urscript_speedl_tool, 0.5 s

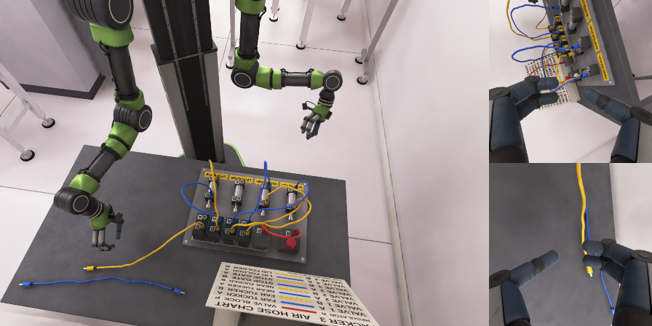R -437 1002 254, 22 78 -58, -20 -55 -81, 31, tips 0 -24 129, 12 24 131, -12 23 131. L 267 892 654, -53 38 -76, 40 90 17, 31, tips 0 24 129, 12 -24 130, -12 -24 130. Base. Camera 1073, 2 86 51, 100 -2 0

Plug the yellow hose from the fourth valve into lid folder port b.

speedl(in_tool([-0.001, -0.001, 0.000, 0.01, 0.00, 0.00]), a=5) # right
rq_move(193) # right
set_thumb([0.000, 0.000, 0.000]) # right
set_index([0.000, 0.000, 0.000]) # right
set_middle([0.000, 0.000, 0.000]) # right
speedl(in_tool([0.000, 0.000, 0.000, 0.00, 0.00, 0.00]), a=5) # left
rq_move(192) # left
set_thumb([0.000, 0.000, 0.000]) # left
set_index([0.000, 0.000, 0.000]) # left
set_middle([0.000, 0.000, 0.000]) # left
set_base([0.158, -0.012, 0.000])
